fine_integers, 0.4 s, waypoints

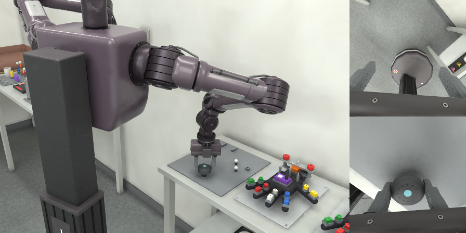R 335 -240 31, 0 0 -100, 54 -84 0, 53. L 424 287 315, 0 0 -100, 39 -92 0, 110. Base. Camera -679 -684 747, 79 45 -41, 50 -87 1
33525,-23977,3101,30165,8757,13,5328,42368,28690,31470,30753,6219,-45,11000,0,0,0

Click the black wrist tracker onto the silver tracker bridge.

33578,-24038,4590,30167,8759,4,4327,42385,28700,31455,30752,6218,-52,11000,-5,5,3
